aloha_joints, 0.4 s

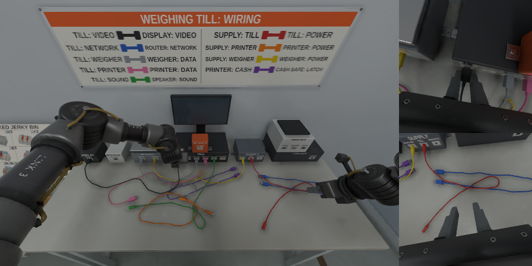R joints 98 81 -113 132 -57 -25 -56, 412 -427 149, 42 7 -91, 17 -99 0, 30. L joints 86 11 -120 86 -51 -30 -16, 620 107 45, 49 0 -87, 0 -100 0, 19. Torso joints 779. Base. Head 0 42. Camera 131 0 682, 74 0 -67, 0 -100 0
[1.505, 0.188, -2.099, 1.504, -0.888, -0.518, -0.284, 0.17, 1.705, 1.421, -1.976, 2.312, -0.990, -0.430, -0.982, 0.27, 0.779, 0.000, 0.000, 0.000, 0.000, 0.737]

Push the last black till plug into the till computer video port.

[1.499, 0.179, -2.101, 1.446, -0.861, -0.501, -0.323, 0.00, 1.702, 1.413, -1.977, 2.301, -0.987, -0.426, -0.984, 0.27, 0.779, 0.000, 0.000, 0.000, -0.001, 0.737]
